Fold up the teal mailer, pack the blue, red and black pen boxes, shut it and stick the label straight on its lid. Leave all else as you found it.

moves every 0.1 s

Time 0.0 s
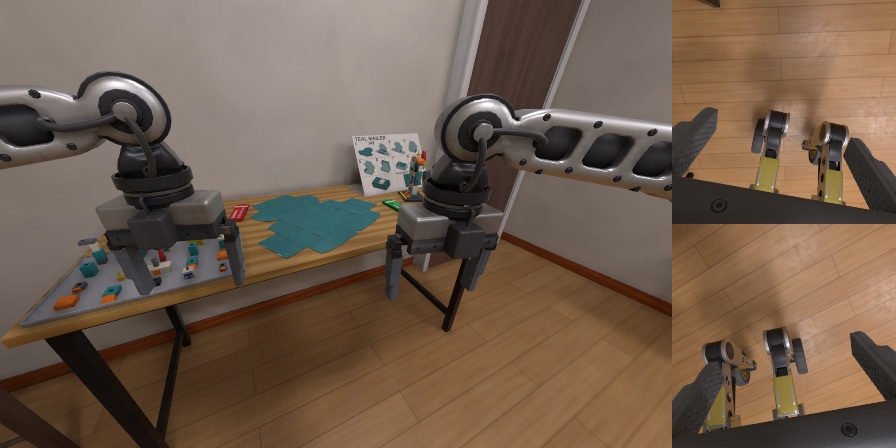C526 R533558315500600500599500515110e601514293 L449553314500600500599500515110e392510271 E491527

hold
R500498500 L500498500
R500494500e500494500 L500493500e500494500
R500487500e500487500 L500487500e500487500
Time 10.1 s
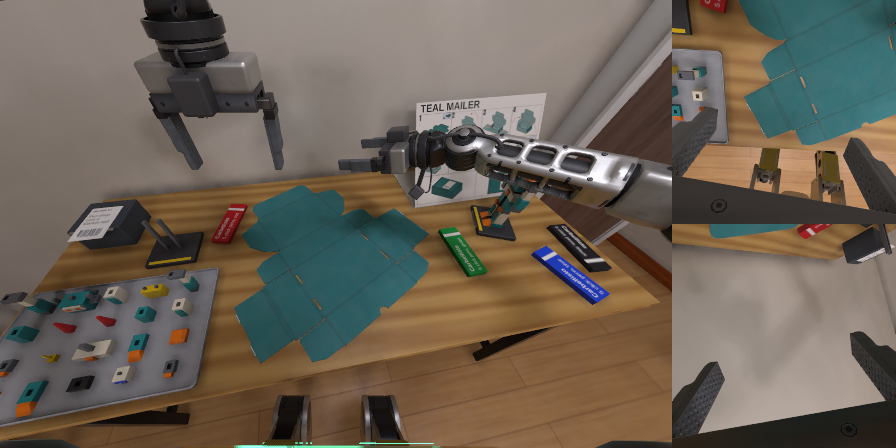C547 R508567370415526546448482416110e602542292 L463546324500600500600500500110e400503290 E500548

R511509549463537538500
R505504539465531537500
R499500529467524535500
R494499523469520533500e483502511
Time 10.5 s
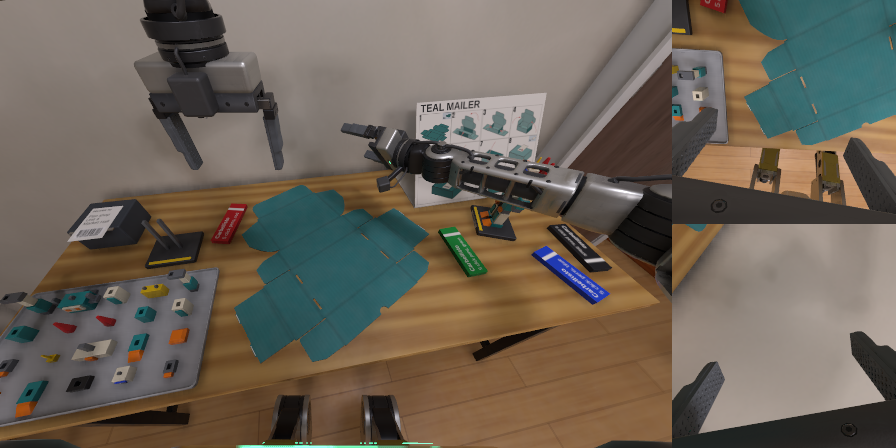C547 R510570388433517572450418472110e595547296 L463546324500600500600500500110e400503290 E500548

R490499518470518531500e482501511
R486501513470516529500e482499511
R485503509470514528500e482498511
R484508506470513527500
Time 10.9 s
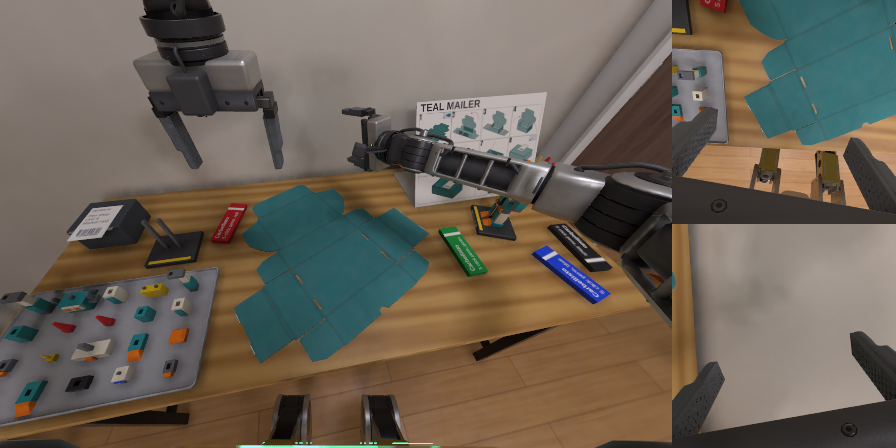C547 R505570394443524578491403523110e587547300 L463546324500600500600500500110e400503290 E500548

R484510503470514525500
R485513500469514523500
R488516498469514520500
R493521496469516517500
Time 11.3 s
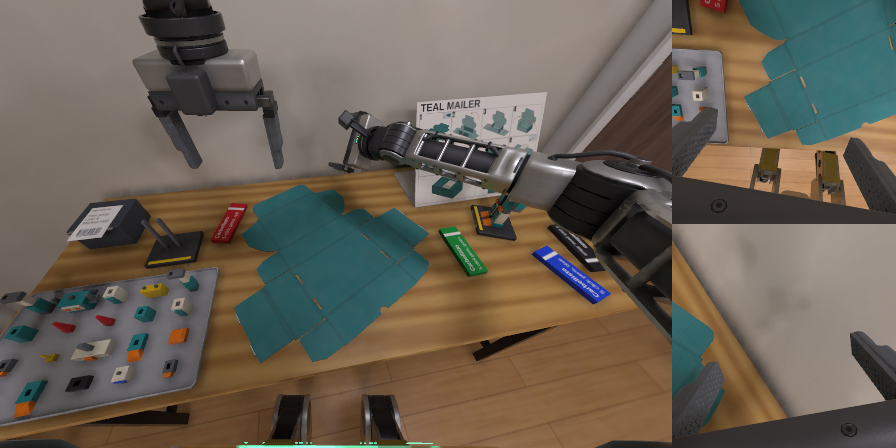C547 R499576395448541575532428562110e579545304 L463546324500600500600500500110e400503290 E500548

R501526494469517514500
R511531493468518510500
R520533492469518505500e492504501
R527533490473516501500e496507499
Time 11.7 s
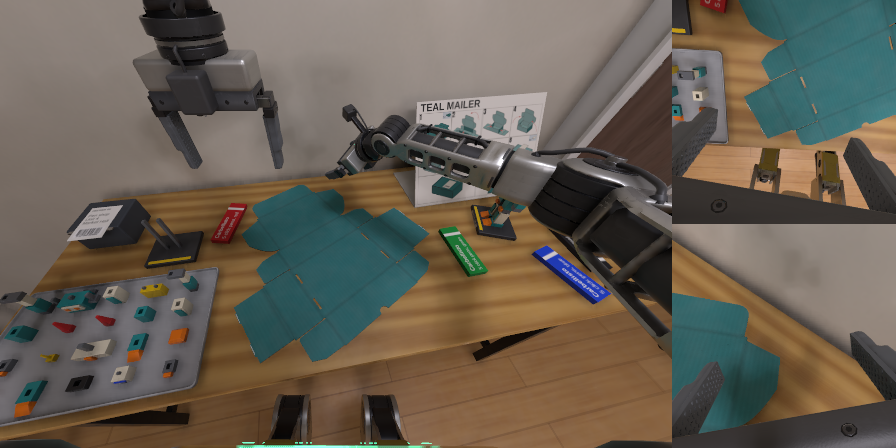C547 R503589392459567562560469574110e575546305 L463546324500600500600500500110e400503290 E500548

R530531488477514498500e499506498
R531527488480512497500e500504499
R529523487482509497500e501504499
R526520487485507497500e502505498
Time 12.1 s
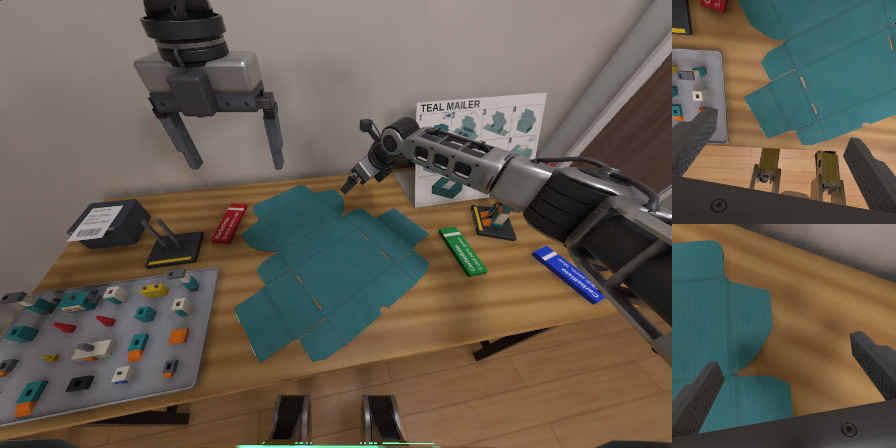C547 R516601386471585543573490568110e575549305 L463546324500600500600500500110e400503290 E500548

R523516488487506497500e501505498
R519513489489505497500
R514510490491504497500
R511507493494503498500
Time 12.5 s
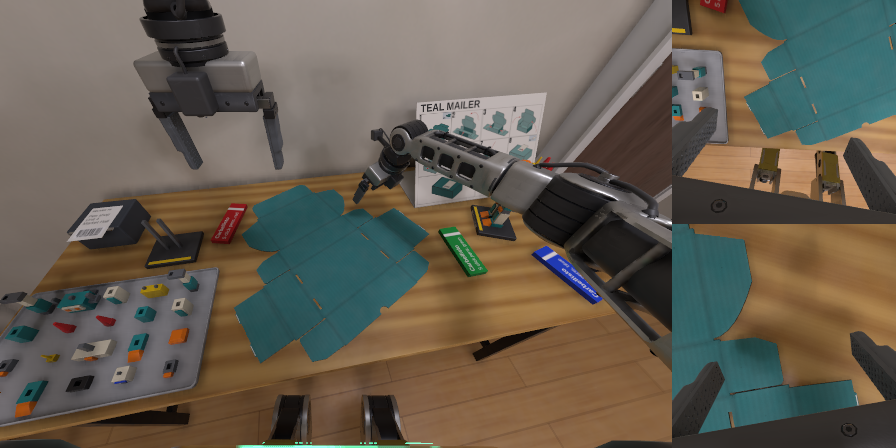C547 R524607381478593530578498563110e575550304 L463546324500600500600500500110e400503290 E500548

R507504496496502499500
R503502498
hold
hold
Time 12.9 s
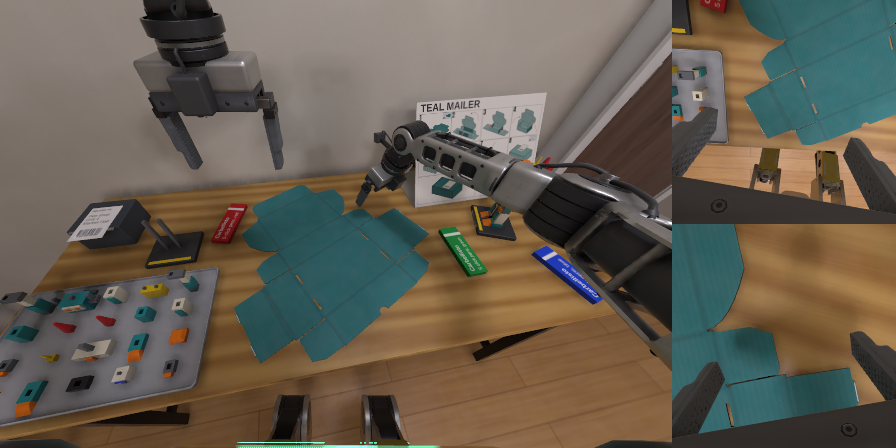C547 R526609380479594527579500562110e575550304 L463546324500600500600500500110e400503290 E500548

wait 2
L502501499500499499500
L506502498499497497500
L511504497498495494500
L515505496497493492500
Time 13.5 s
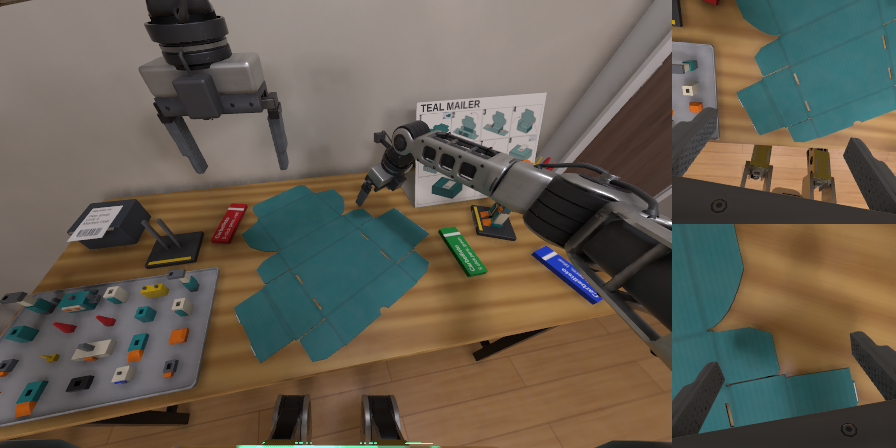C547 R526609380479594527579500562110e575550304 L465547323505600499600495504110e399504291 E500548

L519505494495490490500e499504501
L523505492494488488500e500503501
L527504491492486486500e499505501
L531503490490483485500e499508502
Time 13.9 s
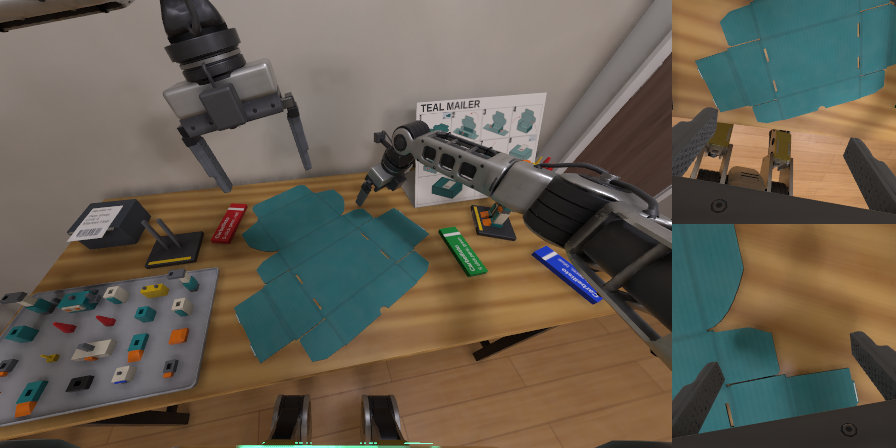C547 R526608380479594527579500562110e575550304 L474549320520598493596481520110e399506291 E500548

L534501489487480483500e500509503
L536497489484478482500e498510502
L537493489481476481500e498511502
L538490490477474481500e497512502
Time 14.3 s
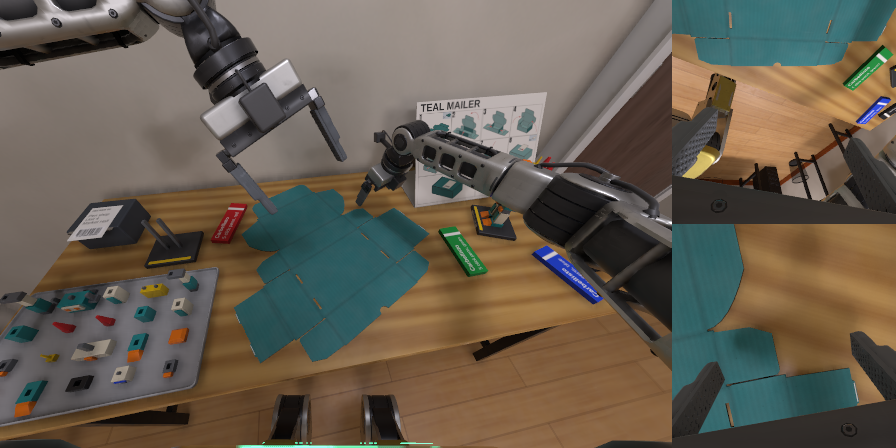C547 R526608380479594527579500562110e576550304 L489548316548586484577467554110e398510292 E500548

L537486493472472481500e497513502
L536481496468471481500e496514501
L534477500465470481500e497514501
L530475506461469481500e496514500
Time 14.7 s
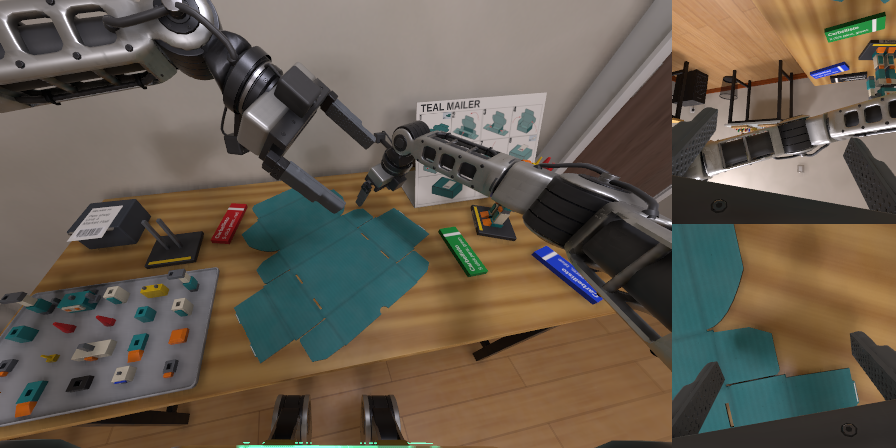C547 R526609380479594527579500562110e575550304 L507540313581555480531489594110e398516293 E500548

L525475513456469481500
L519476520452469481500
L513478526449470480500
L507483533447471480500
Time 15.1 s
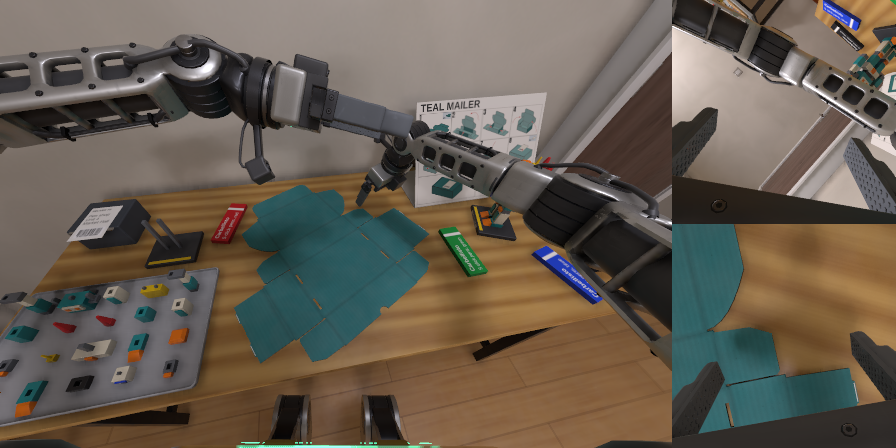C547 R526609380479594527579500562110e575550304 L516530321598518497492555583110e396522293 E500548

L500490538445471480500
L493498542444472479500
L486508544444472478500
L480519543444472477500e496517497
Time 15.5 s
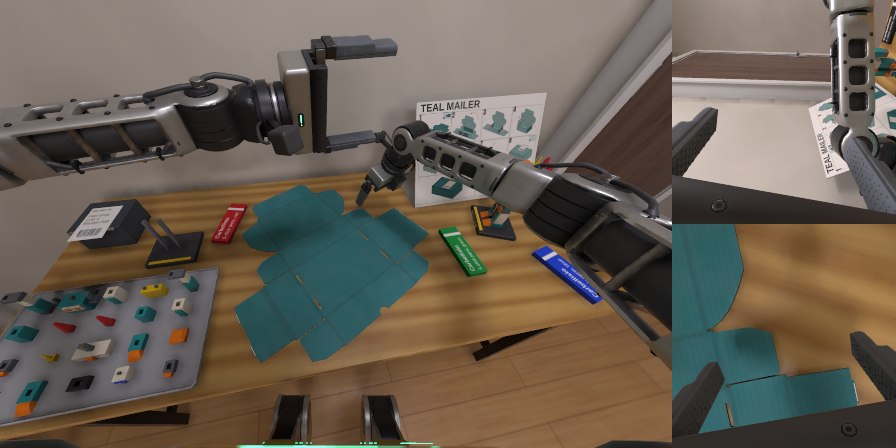C547 R526608380479594527579500562110e575550304 L513529339594499534498600508110e395530293 E500548

L474529540444471477500e498515497
L470537536445470476500e496516496
L466547529448470477500e497514496
L464553520451469478500e498514496
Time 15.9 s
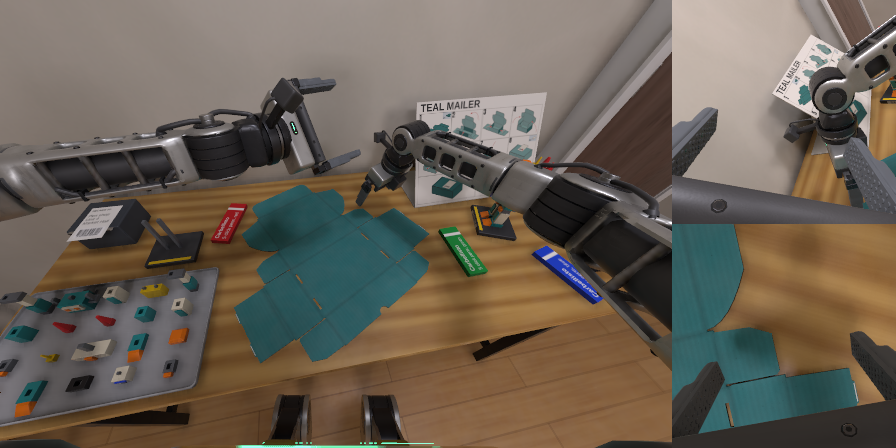C547 R526608380479594527579500562110e576550304 L500545355572513568543569442110e394536291 E500548

L462557511454467479500e498514496
L461559502457466481500e498512496
L461559493461466484500e498511496
L461557485464466486500e498512495
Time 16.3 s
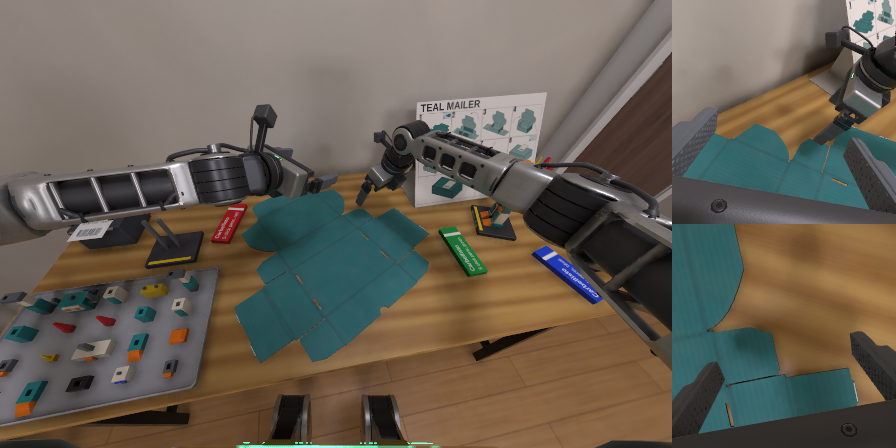C547 R526608380479594527579500562110e576550304 L483571356541546579586509449110e393542289 E500548

L463553478468467489500e498511495
L465547473471468492500e499509496
L466543470474469495500e499509496
L468537467478470497500e498508496
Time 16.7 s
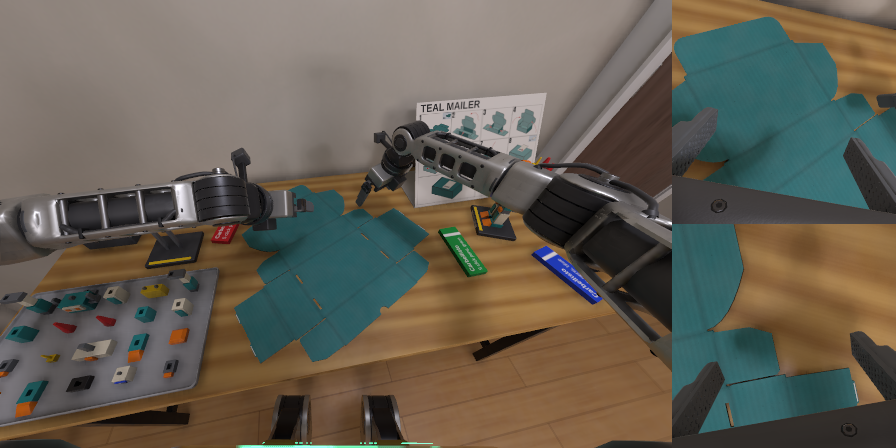C547 R526609380479594527579500562110e575550304 L469590346517572567598484493110e392547286 E500548

L471531466481472499500
L474525467483475501500
L477519469485479502500
L480515472488482502500
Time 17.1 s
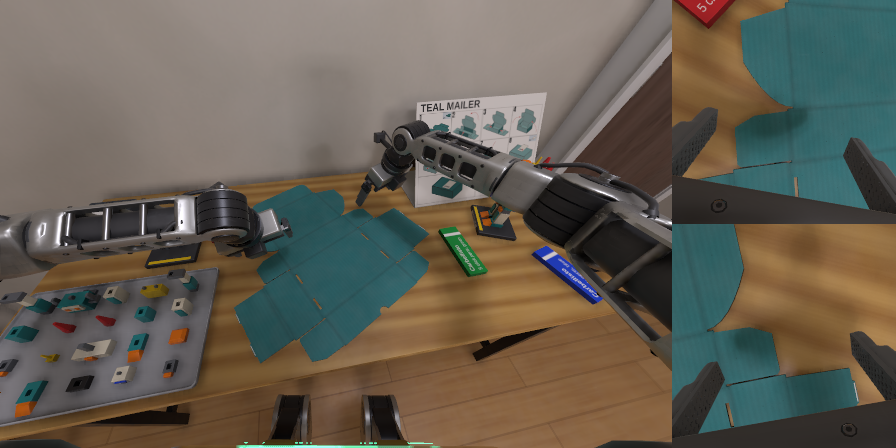C547 R526608380479594527579500562110e575550304 L457603331494589546592487536110e391550285 E500548

L483511476491484503500
L486509480492487503500
L490506484494490503500
L492504489496493502500
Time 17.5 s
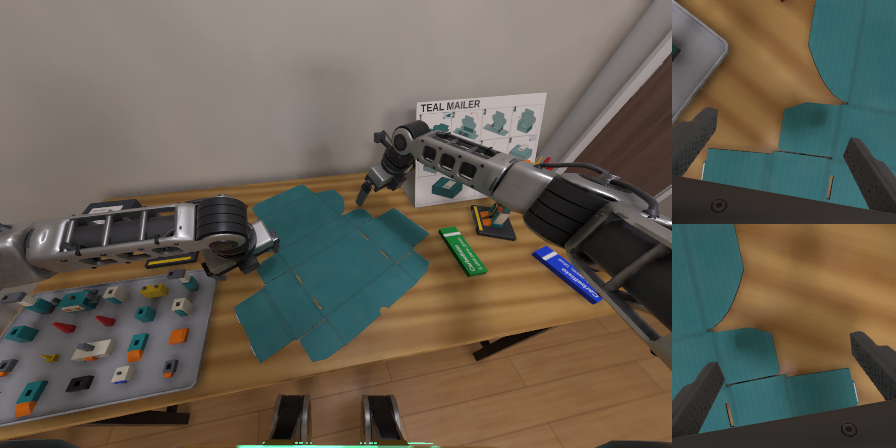C547 R526608380479594527579500562110e575550304 L450608320481594530581498559110e391552283 E500548

L496502493498496501500
L498501498
hold
L500500500
hold
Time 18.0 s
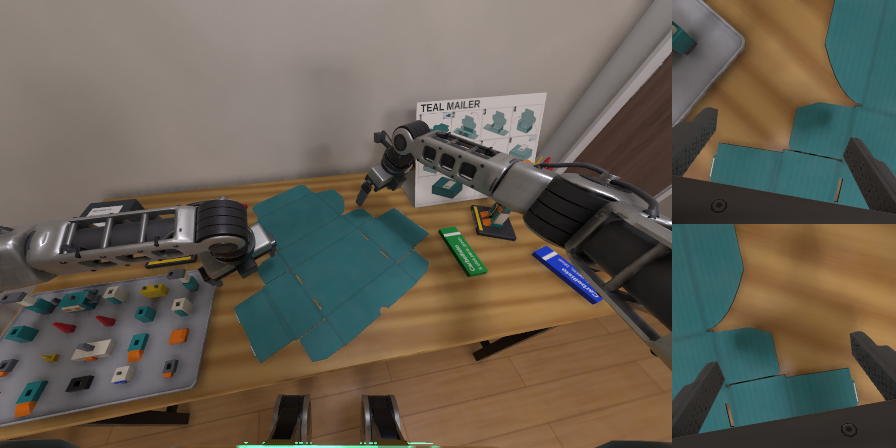C547 R526608380479594527579500562110e575550304 L448608319479594527579499562110e391553283 E500548

R500500500500500500460 L500500500500500500460
R500500500500500500460 L500500500500500500460
R500500500500500500460 L500500500500500500460e500496502
R500500500500500500460 L500500500500500500460
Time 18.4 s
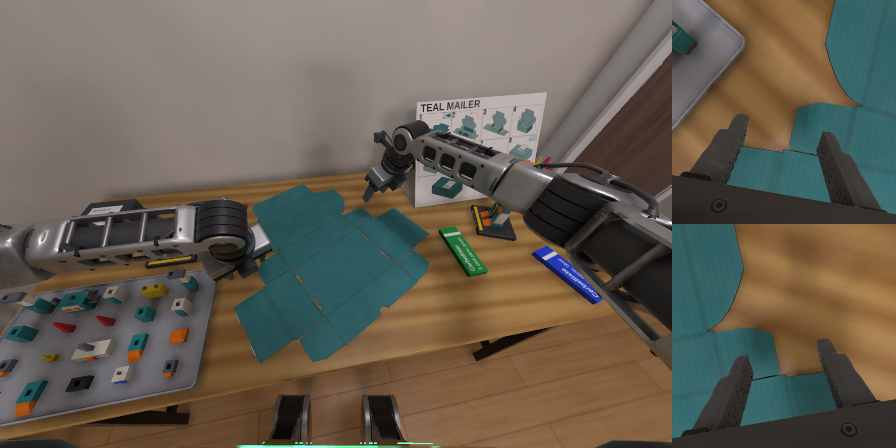C547 R526608380479594527579500562044e575550304 L448608319479594527579500562047e391552283 E500548

R500500500500500500460 L500500500500500500460
R500499500500500500471 L500500500499500500468
hold
R500500500
R500501500
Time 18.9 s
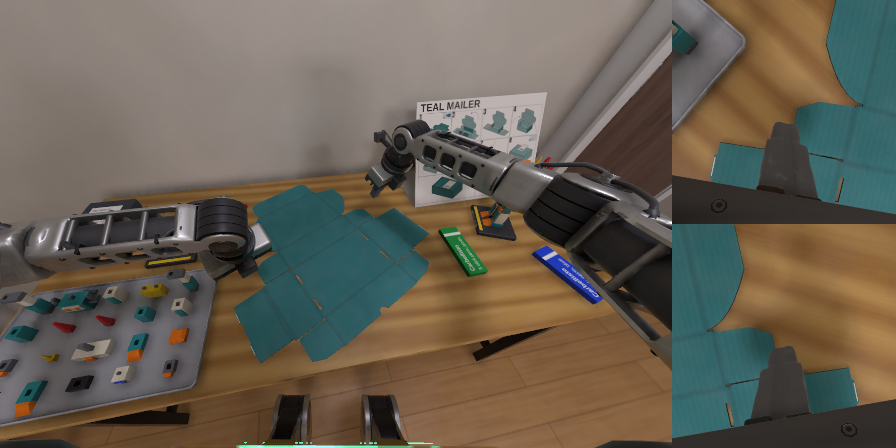C547 R526608380479594527579500562000e576550304 L448608319479594526579500562000e391552284 E500548

R501512500 L500511500
R501525500 L500525500
R500532500 L500533500
R499532499500500501500 L500532500
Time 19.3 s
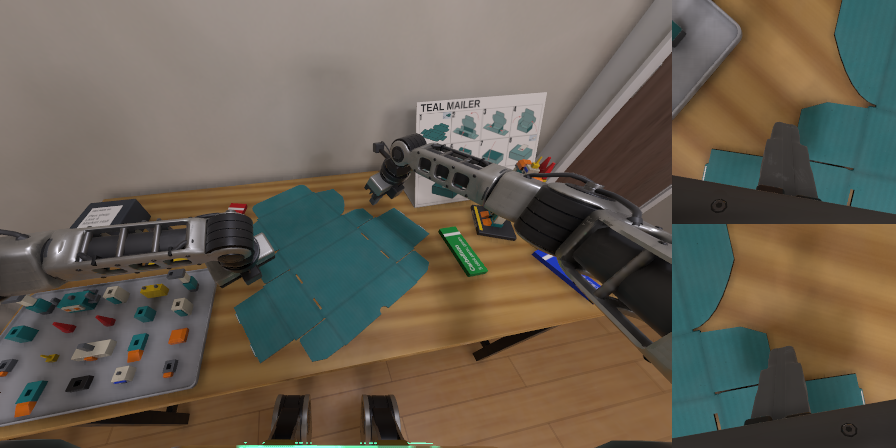C547 R526617380479594527579500562000e573554303 L448617319479594526578500562000e392555283 E500548

R500524499 L500523500
R500513500 L500513500
R500505500
L500503499
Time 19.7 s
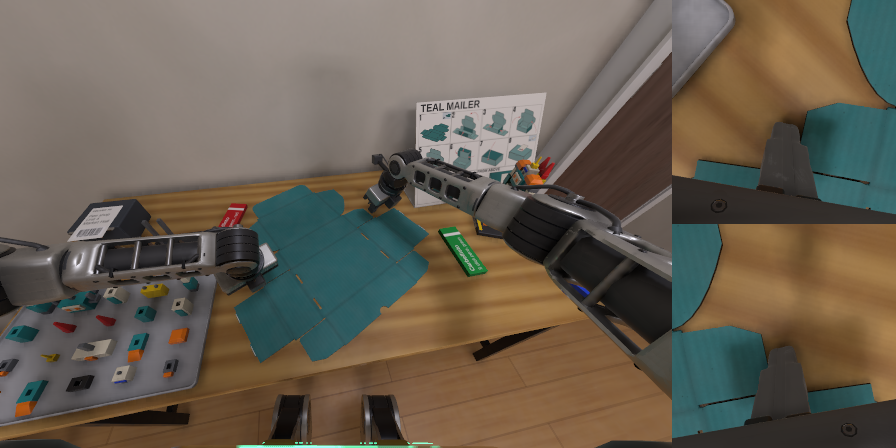C547 R526624380478594527579500562000e571557303 L448624319479594527579500562000e393558282 E500548

hold
hold
R497501498 L504502502
R494500496 L506501504
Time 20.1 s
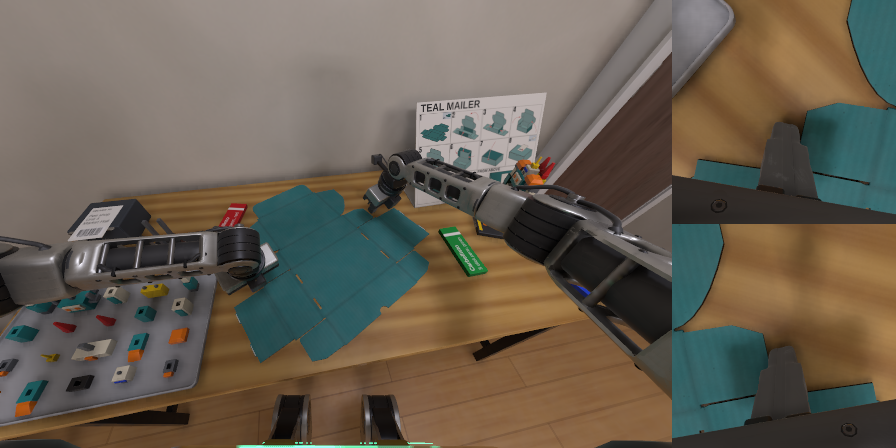C547 R526624379479594527579500562000e572557303 L449624319478594526578501562000e393558282 E500548

L507500505
R498498499 L504498504
R499491499 L503492503
R496484498 L503485503
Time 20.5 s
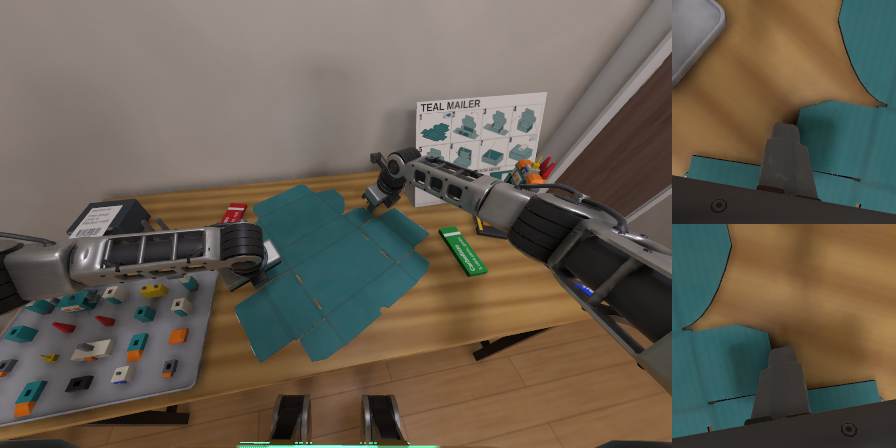C547 R525622379479594527579500561000e572557302 L450622320478594526578501562000e394558283 E500548

R494481496 L505481504e502490507
R494486496 L505484504e502492506
R501503501 L499502499e498500498
R506520506 L493519494e495505492
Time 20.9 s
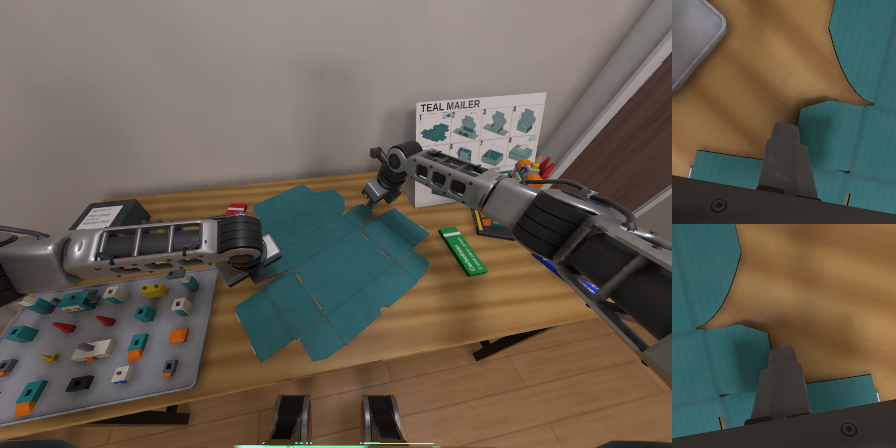C547 R525620379479594527579500562000e574555303 L450620320479594526579501562000e394556285 E500548

R503518503 L495517497
R497506498 L502505502
R495494496 L506494503
R495486496 L506486504
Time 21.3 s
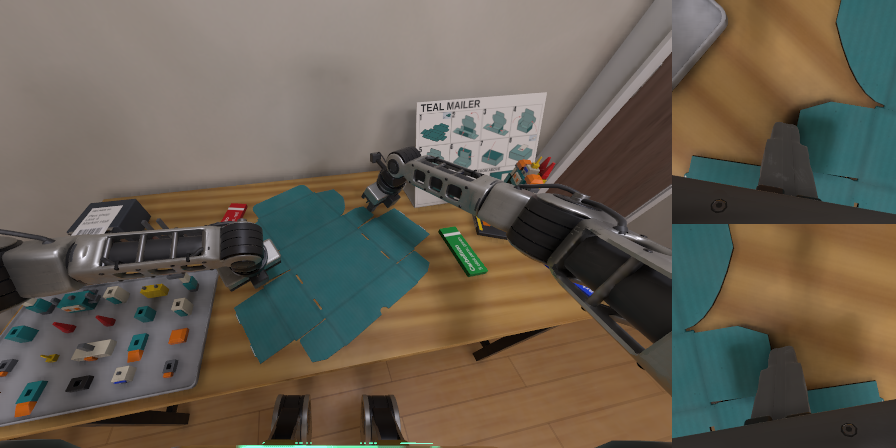C547 R525621378479594527579500561000e572557302 L450621320478594526578501562000e394557284 E500548

R490480493 L510480508
R486478489 L514477511
R481481486e505491502 L518479514
R478486483 L521483516501501499500
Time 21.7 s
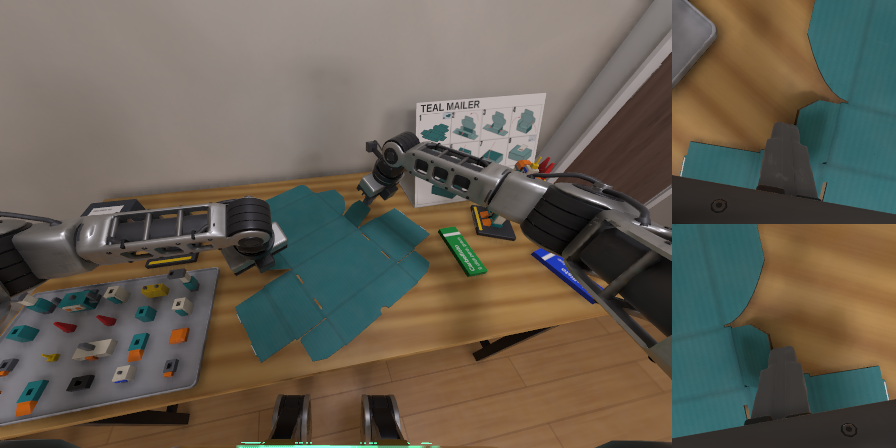C547 R520611375479594528579499561000e576553304 L455612325478594526578501562000e397555289 E500548

R475493482 L524490519
R477497483 L523496519
R478500483 L522500517
R479507484 L521507515
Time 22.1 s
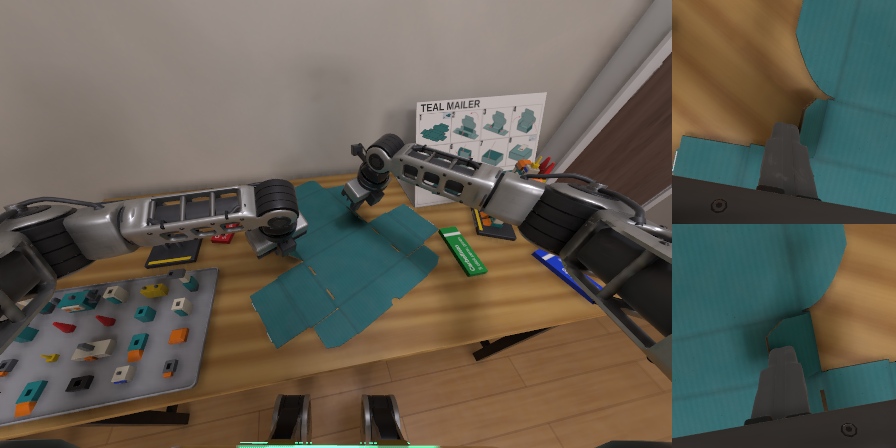C547 R510611367479594527579500562000e575553303 L465610332479594526579501562000e407556295 E500548

R482515486 L518515514
R486521489 L514521511
R491524493 L509525508e513507503
R494525496 L505532504
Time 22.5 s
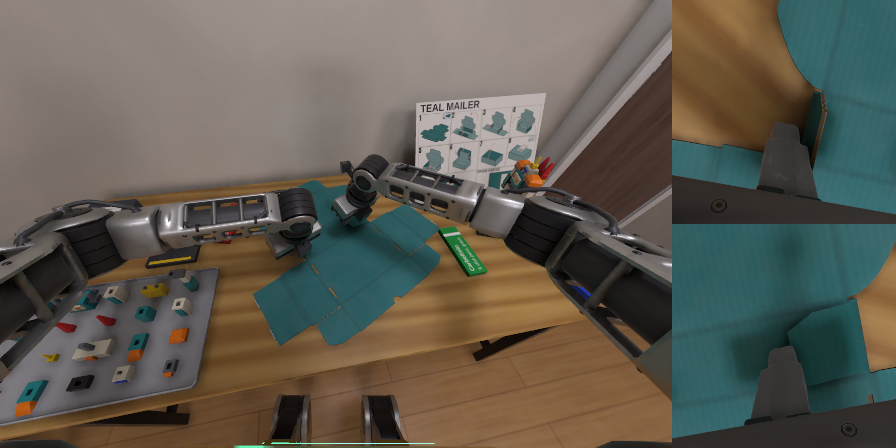C547 R504620363478594527579500562000e571558302 L470620336479594526579501561000e414559297 E500548

R498516499 L502518504
R501503499 L500502499
R505491502 L495486496
R511479507 L489474492
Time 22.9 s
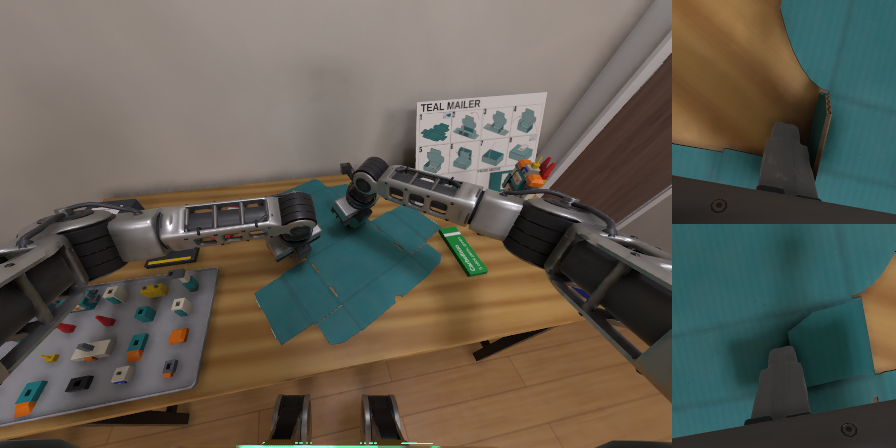C547 R505618363478594527579500562000e571558302 L469618335479594527579500561000e414560297 E500548

R517475513 L483475488
R521482516 L480483484
R523493518e506490502 L479492484
R525499515 L482498482
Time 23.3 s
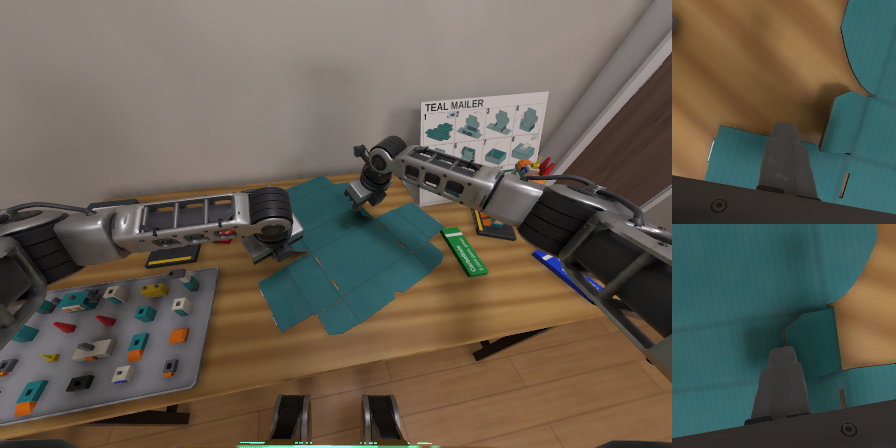C547 R514612370478594527579501562000e575554303 L461612328479594527579500561000e405556293 E500548

R532503496 L497502470497500499500
R540505478 L513504458495500497500e499507496
R544505469 L521504453494500496500e505511498
R543504467 L521504452493500495500e507513498
